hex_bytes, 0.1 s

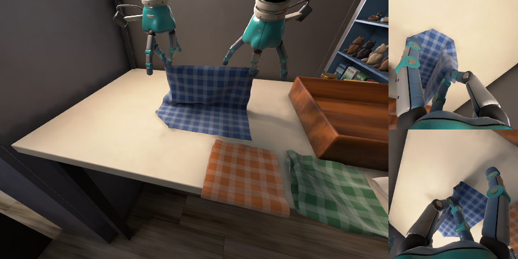R 155 137 413, 9 93 36, -42 36 -83, 0, tips 0 -5 124, 76 0 122, 0 3 127, -76 0 122. L -84 134 471, 4 99 10, -91 -1 42, 0, tips 0 0 122, 75 0 122, 0 -8 126, -83 0 119. Base. Head 14 40. Camera 280, 0 65 76, 100 0 0

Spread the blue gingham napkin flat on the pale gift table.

800800800800800800FFF800800800800800800800800800800800800800800800800800800FFF800800800800800800800800800800800800800800800800800
